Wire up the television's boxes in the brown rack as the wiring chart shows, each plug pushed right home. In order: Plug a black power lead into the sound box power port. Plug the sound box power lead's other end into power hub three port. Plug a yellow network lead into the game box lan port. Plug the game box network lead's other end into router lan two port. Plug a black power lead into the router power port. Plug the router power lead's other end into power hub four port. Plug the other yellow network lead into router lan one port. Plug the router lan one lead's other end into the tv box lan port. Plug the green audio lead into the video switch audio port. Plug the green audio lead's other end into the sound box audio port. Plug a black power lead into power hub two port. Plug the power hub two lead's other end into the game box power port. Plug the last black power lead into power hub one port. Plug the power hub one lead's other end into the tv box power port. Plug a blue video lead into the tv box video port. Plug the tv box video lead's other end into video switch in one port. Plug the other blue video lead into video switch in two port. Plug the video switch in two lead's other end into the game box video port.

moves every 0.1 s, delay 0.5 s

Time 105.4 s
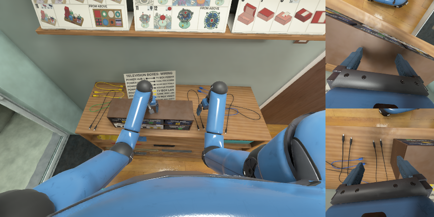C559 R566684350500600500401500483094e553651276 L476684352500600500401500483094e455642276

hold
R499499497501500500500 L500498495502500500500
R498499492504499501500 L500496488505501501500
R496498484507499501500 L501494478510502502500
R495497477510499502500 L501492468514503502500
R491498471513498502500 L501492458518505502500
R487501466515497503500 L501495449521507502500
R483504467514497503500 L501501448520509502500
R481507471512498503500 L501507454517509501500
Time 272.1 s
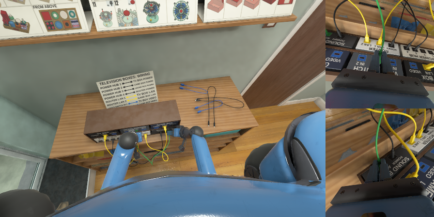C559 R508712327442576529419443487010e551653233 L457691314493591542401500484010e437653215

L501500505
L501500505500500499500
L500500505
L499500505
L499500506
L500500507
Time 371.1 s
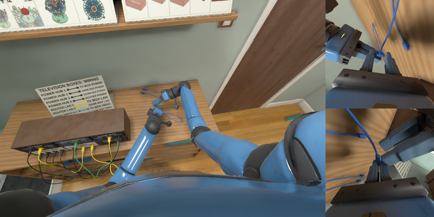C559 R482683368419557489460431440010e542642296 L488682360505555584444571457032e448654240

hold
hold
hold
hold
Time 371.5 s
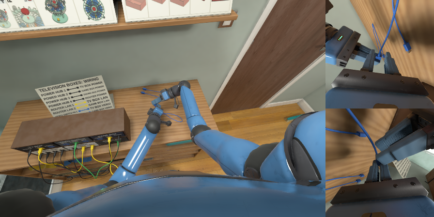C559 R482683368419557488460431440010e542642296 L489684362505555583444571457018e449654243

R501499495498499500514
L499501503
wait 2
R501500499
hold
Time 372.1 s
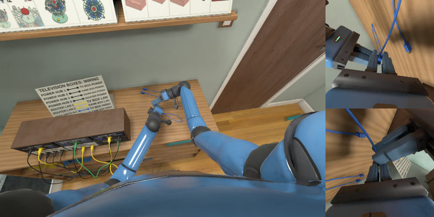C559 R481683368418557489460431439010e542642295 L489684362505556583445570456017e449654243

hold
hold
hold
R501499499
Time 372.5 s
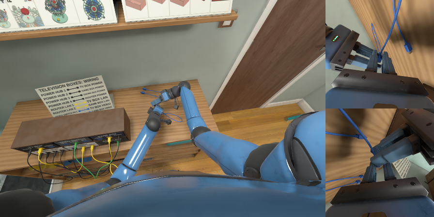C559 R482683366419557488461430440024e542642295 L488685363505556583445570455017e449653243

R504497500
R509495501
R515490502
R521486502
R519487502
R510494501
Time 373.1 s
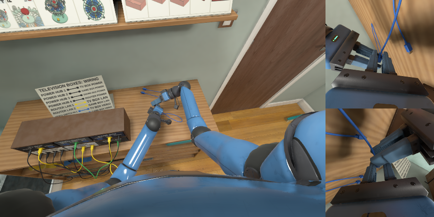C559 R482682366419557487461430440024e542642295 L489685363505556583444570456017e449653243

hold
hold
hold
R500499500
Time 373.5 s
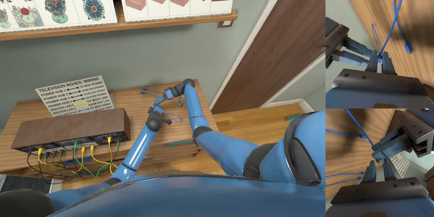C559 R489678367419557488460430440024e545642295 L488685363504556583445570455017e449653243

hold
hold
hold
R502498500500500500497 L492499491498499501500
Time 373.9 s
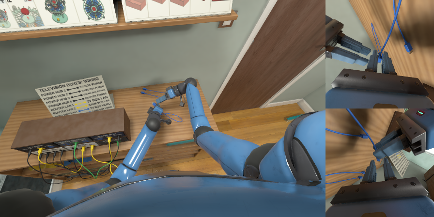C559 R490677368419557487461430440024e545642295 L488685363505556583445570455017e449653243

R504496500 L484498482496498501500
R504497499502498498507 L478497472493496502500
R503500497505496495500 L474496464490495503500
R499504496510492491500 L472496455487494504500
R495509494513489487500 L471496450484493505500
R491513493515486484500 L473496448483492506500
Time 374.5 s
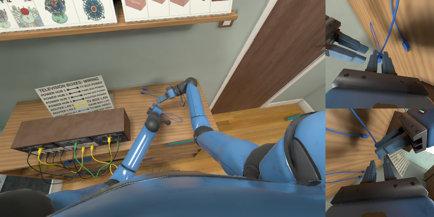C559 R491677368419557487461430440024e545642295 L485685359503559581445568452017e447654240

R488515492517485483500 L476496449484492506500
R483519491519486484500 L480495457486494505500
R479522490519487485500 L485495467489496503500
R477522490518489488500 L491497480493497502500
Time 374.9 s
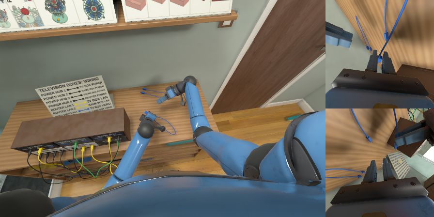C559 R491678366428568487460444427021e543643295 L473683340493573568446555436017e442654230

R477520490517491491500 L496499491
R481516491513493494500 L499500498499499501500
R486511493510495496500
R493506495505497498500
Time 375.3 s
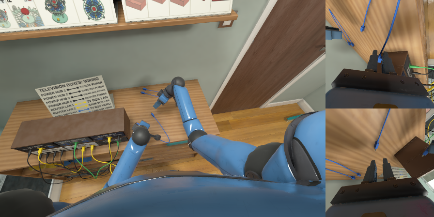C559 R484687362449586495468476408021e537645289 L465681322483584552449537422017e439654224

L501499500
hold
R500500500
hold
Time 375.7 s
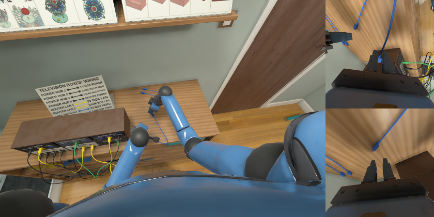C559 R475694359459591508478499403021e534647282 L464681319480585549450534420017e439654224

hold
R499500500
hold
hold
